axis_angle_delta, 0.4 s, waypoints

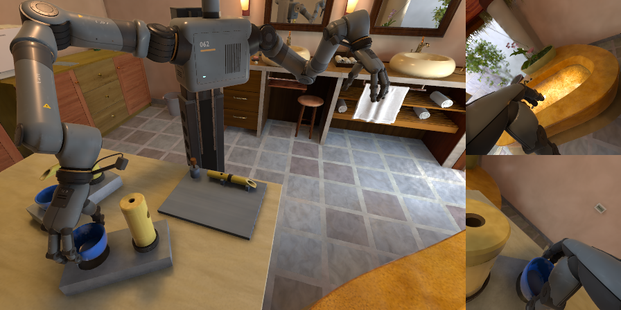R 510 -550 104, -1 0 -100, 76 -64 0, 72, tips 16 -1 124, 27 88 125, 6 88 124, -13 42 56. L 501 341 288, 0 0 -100, -100 0 0, 96, tips 17 13 122, 29 -106 123, 6 -107 125, -18 -107 121. Base. Camera 930 -416 553, -70 41 -58, 50 87 1

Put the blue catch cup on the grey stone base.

right position: 0.2 -0.2 -0.4; rotation: -0.16 -0.85 0.51 0.5; gripper: 5.8; thumb: 0.1 1.3 0.1; index: 0.0 -0.7 0.0; middle: 0.0 -0.7 -0.1; ring: 0.0 0.0 0.1
left position: 0.0 0.1 0.0
base: 0.0 0.0 0.0
